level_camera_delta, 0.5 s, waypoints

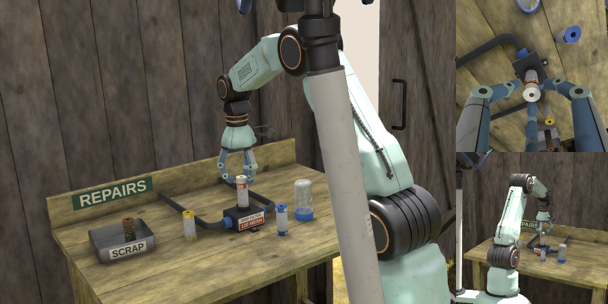R 4 461 1318, 1 100 -1, -42 -1 -91, 45, tips 0 -31 147, 27 15 146, -26 15 147. Base. Camera 1426, -2 28 96, 100 7 0

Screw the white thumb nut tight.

R500500500500420501467t500515497i485492496m515492496
